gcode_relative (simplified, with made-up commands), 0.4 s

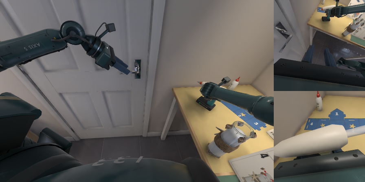R 735 -180 91, 70 -36 -61, -44 -90 3, 54. L 439 253 320, 45 -54 -71, -76 -65 1, 32. Base. Camera 104 36 565, 65 32 -69, 44 -90 0

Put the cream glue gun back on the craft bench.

T1 G91 G1 X0.0 Y0.2 Z-1.1 A0.0 B0.0 C0.0 S61.1
